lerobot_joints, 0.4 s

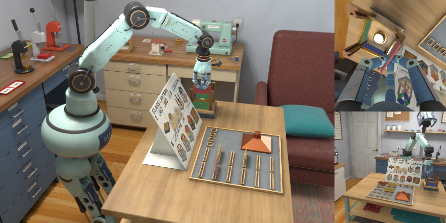R joints -29 34 80 1 60 117, 500 290 1034, -2 6 -100, 1 -100 -6, 1, tips 0 -10 147, 6 5 146, -6 5 146. Torso joints 306. Base. Camera 732 -1347 1780, -22 85 -48, 97 24 0
{"j1.pos": -28.6, "j2.pos": 34.3, "j3.pos": 80.0, "j4.pos": 1.1, "j5.pos": 59.9, "j6.pos": 117.2, "grip.pos": 1, "thumb_x.pos": 0.0, "thumb_y.pos": -10.3, "thumb_z.pos": 146.9, "index_x.pos": 6.2, "index_y.pos": 4.6, "index_z.pos": 146.2, "middle_x.pos": -6.5, "middle_y.pos": 5.0, "middle_z.pos": 145.6, "t1.pos": 305.7, "forward.pos": 0.0, "left.pos": 0.0, "turn_left.pos": 0.0}

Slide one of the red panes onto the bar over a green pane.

{"j1.pos": -28.4, "j2.pos": 36.3, "j3.pos": 81.8, "j4.pos": 1.3, "j5.pos": 55.9, "j6.pos": 116.8, "grip.pos": 0, "thumb_x.pos": 1.0, "thumb_y.pos": 0.7, "thumb_z.pos": 141.0, "index_x.pos": -1.6, "index_y.pos": -3.6, "index_z.pos": 140.8, "middle_x.pos": -0.3, "middle_y.pos": -2.0, "middle_z.pos": 140.7, "t1.pos": 305.7, "forward.pos": -0.1, "left.pos": 0.0, "turn_left.pos": 0.0}
